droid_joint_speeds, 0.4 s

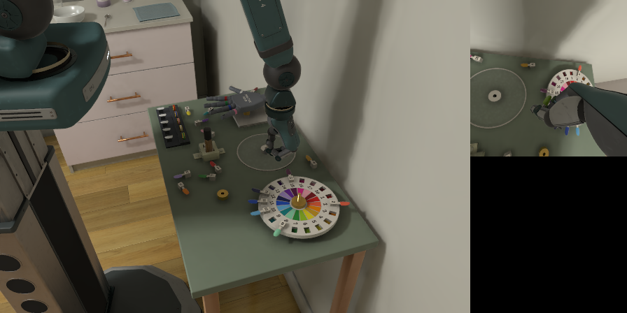R joints -6 57 105 19 35, 488 79 905, -53 29 -80, 70 -38 -60, 0, tips 45 48 119, 21 48 122, 5 34 82. Torso joints 824. Base. Camera 393 -664 1517, 2 77 -64, 100 -4 -2

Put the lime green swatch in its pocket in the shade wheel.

[0.64, 0.10, -0.18, 0.09, 1.04, 1.00, 0.000, 0.000, 0.000, 0.000, 0.000, 0.000, 0.000, 0.000, 0.000, 0.000, 0.000, 0.000, 0.000]
